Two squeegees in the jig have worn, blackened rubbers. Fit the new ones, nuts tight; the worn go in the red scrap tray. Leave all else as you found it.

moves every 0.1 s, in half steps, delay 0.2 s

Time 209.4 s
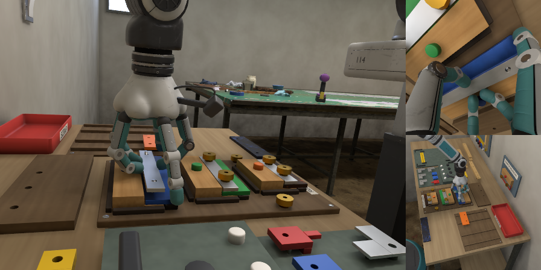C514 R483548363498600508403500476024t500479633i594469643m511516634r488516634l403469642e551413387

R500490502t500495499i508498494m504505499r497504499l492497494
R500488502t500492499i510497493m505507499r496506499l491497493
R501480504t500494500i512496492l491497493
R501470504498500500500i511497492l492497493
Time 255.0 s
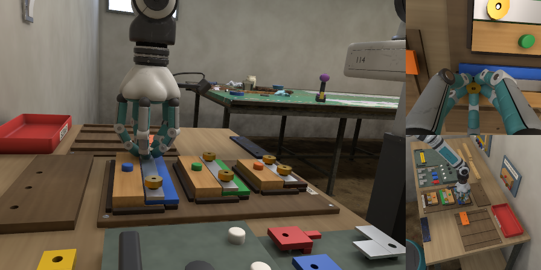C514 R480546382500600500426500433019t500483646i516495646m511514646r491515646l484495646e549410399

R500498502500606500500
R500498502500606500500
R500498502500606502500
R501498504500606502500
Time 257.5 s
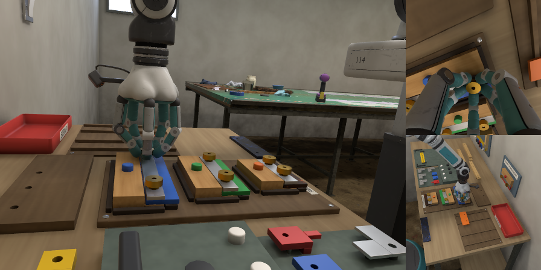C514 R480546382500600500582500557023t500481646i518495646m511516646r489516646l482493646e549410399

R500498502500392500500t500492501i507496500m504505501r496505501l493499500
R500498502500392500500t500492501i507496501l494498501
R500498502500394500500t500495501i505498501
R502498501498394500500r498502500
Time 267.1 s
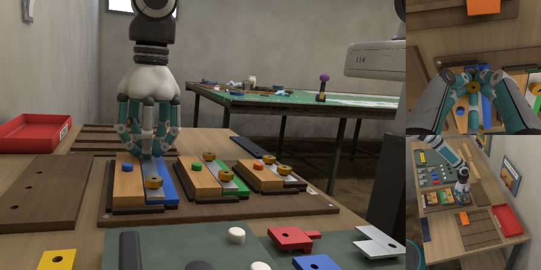C514 R480546382500600500562500421021t500482647i517494647m511514646r489515646l483495647e549410399

R502496501500606500500t500510494i487506492m492489492r508488492l515504491
R502496501500606500500t500511494i486507491m490488491r509487491l516503490
R502496501500608500500t500512494i485507491m490487491r510486491l517503490
R502496501500608500500
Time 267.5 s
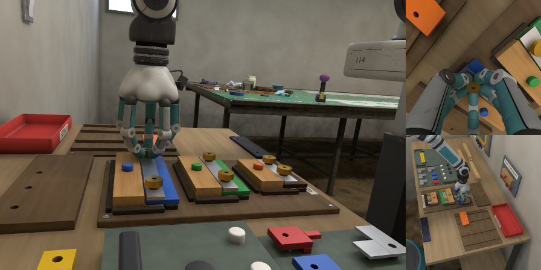C514 R480546382500600500499500400019t500483646i516494646m511514645r489515646l484496646e549410399

R502496501500606500500
R502496501500606500500
R500496502500608500500
R500498502500608500500
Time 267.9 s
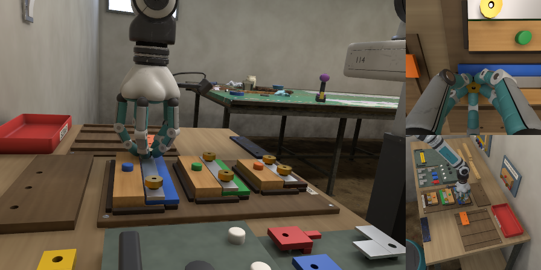C514 R480546381500600500421500438019t500484646i516494646m511514645r489514646l484496646e549410399

R500498502498606500500
R502496501498606500500
R502496501500608500500t500512493i486508491m489488491r510486490l517502490
R500496502500608500500
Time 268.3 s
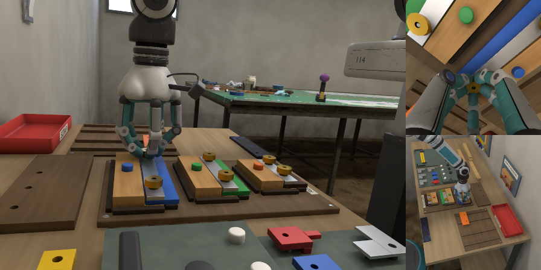C514 R480546381500600500401500513019t500484646i516494646m511514645r489514646l484496646e549410399

R500498502500606500500
R501498504500606500500
R503496503500608500500
R502496501500608502500
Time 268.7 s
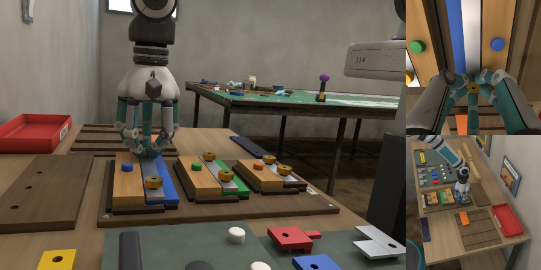C514 R480546381500600500440500580019t500484646i516495646m510514645r489514646l484495646e549410399

R502496501500606502500
R502496501500606500500
R502496501500608500500
R503498503500608500500
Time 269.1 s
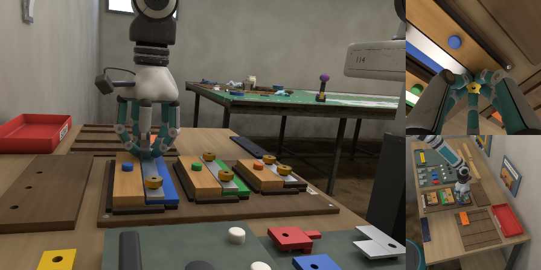C514 R480546381500600500506500600019t500484646i516495646m510514645r489514646l484495646e549410399

R503498503500606500500
R502496501500606500500
R502496501500580500500
R502498501500536500500
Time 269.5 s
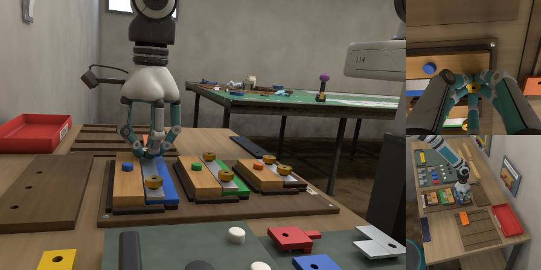C514 R480546381500600500582500558019t500484646i516495646m510514645r489514646l484495646e549410399

Rm490487491r511487490l517502491
Rt500510494i488507493m492489493r510489492l514501492
Rt500508496i491506495m494492495r508492494l511501495
Rt500504499i496503498m497496498r504496498l505500498
Rt500501500i499500500m499500500r500499500l500501500
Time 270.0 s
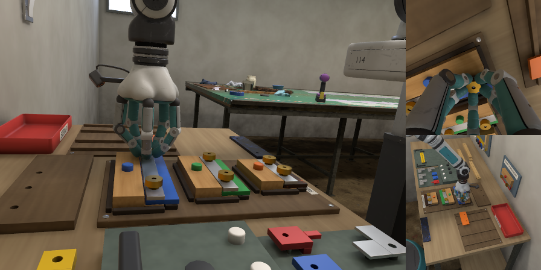C514 R480546381500600500590500544019t500483646i517494646m510514646r489515646l484494646e549410399

R503496503498498500500t500500499i500500499m500501500r499500500l500500499
Rt500500499i500500499l500500499
R502498501500470500500t500500499i501500499m500501499r500500499l500500499
R502498501500428500500t500499499m501501499r499501499l499500499
R502496501500402500500t500495500i505499500m503504500r497505500l495499500
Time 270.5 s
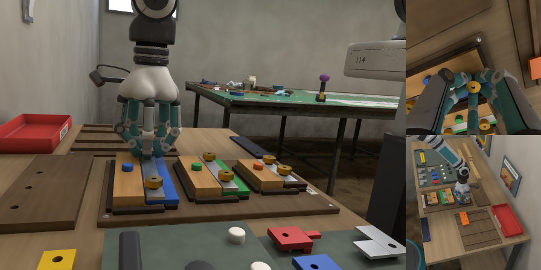C514 R480546381500600500585500552023t500481647i518494646m511516646r488515646l482494646e549410399

R500496502500396500500t500492499i507498500m505506500r496507500l493498500
R500498502500394500500t500493500m505506501r497505501l494498501
R500500502500394500500t500497500i503499501m502503501
R502498501500394500500m501501501l498499501
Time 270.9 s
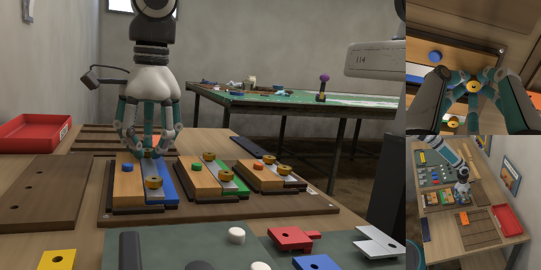C514 R480546381500600500526500596036t500474646i524492646m515521646r485521646l477493646e549410399

R502498501498392500500
R500498502498392500500
R501498504500394500500
R500498502500394500500
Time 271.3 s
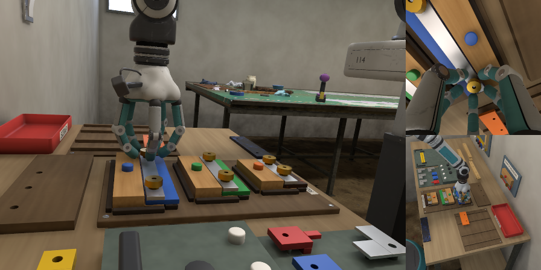C514 R480546381500600500458500591038t500473646i525492647m516522647r484521647l475492647e549410399

R502498501500394500500
R500498502500394500500
R500498502500394500500
R500498502500394500500
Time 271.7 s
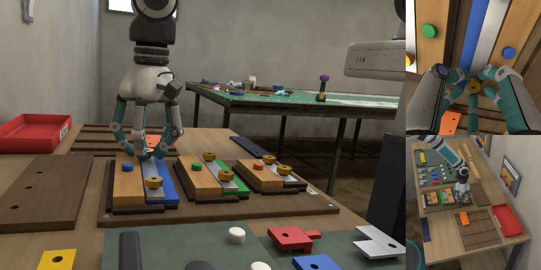C514 R480546381500600500403500524038t500473646i525492647m516522647r484521647l475492647e549410399

R502498501500394500500
R502498501500394500500
R502498501500394500500
R500498502500394500500
